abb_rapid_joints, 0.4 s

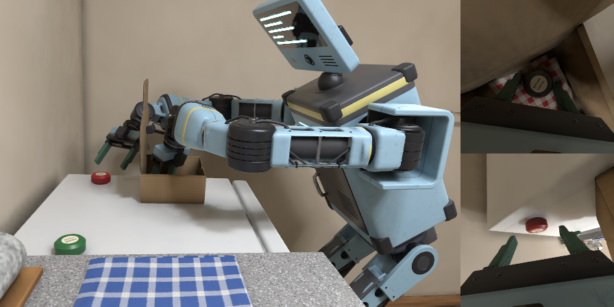R joints 116 29 -90 56 124 -47 130, 745 -139 901, 38 67 -64, -87 50 0, 85. L joints 118 6 -89 77 76 -73 33, 591 -70 873, 27 -22 -94, -64 -77 -1, 66. Torso joints 352. Base. Camera 576 923 1225, -18 -95 -25, -98 16 9
T_ROB_R: MoveAbsJ [116.4,29.2,-90.4,55.7,124.1,-46.5,130.3], vmax, fine, tool0;
T_ROB_R: g_MoveTo 85.4;
T_ROB_L: MoveAbsJ [118.4,5.8,-88.9,77.1,76.0,-73.2,33.2], vmax, fine, tool0;
T_ROB_L: g_MoveTo 65.7;
Set_torso [351.7];
Set_base [0.0,0.0,0.0];

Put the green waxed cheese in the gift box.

T_ROB_L: MoveAbsJ [120.3,6.0,-87.2,77.4,77.5,-75.5,32.9], vmax, fine, tool0;
